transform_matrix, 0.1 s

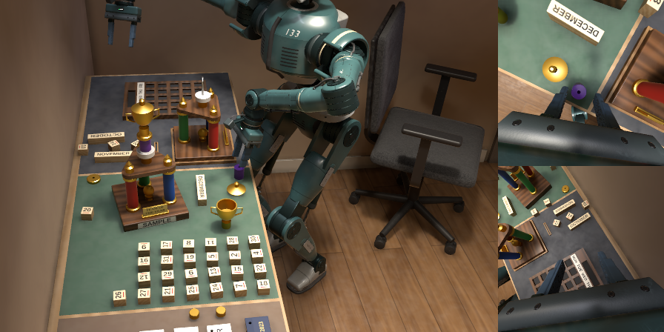R 469 -402 274, 36 31 -88, 65 -76 0, 62. L 381 138 72, 24 -7 -97, -29 -96 0, 48. Base. Camera 1368 1315 1202, -52 -60 -60, -77 63 4
right matrix: 0.671 0.646 0.363 0.469 0.568 -0.763 0.308 -0.402 0.476 0.000 -0.880 0.274; gripper: 0.062
left matrix: 0.927 -0.286 0.242 0.381 -0.278 -0.958 -0.068 0.138 0.251 -0.004 -0.968 0.072; gripper: 0.048
base: 0.000 0.000 0.000

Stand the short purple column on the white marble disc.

right matrix: 0.671 0.647 0.362 0.469 0.570 -0.762 0.308 -0.402 0.475 0.000 -0.880 0.274
left matrix: 0.927 -0.286 0.242 0.382 -0.278 -0.958 -0.068 0.139 0.251 -0.005 -0.968 0.069
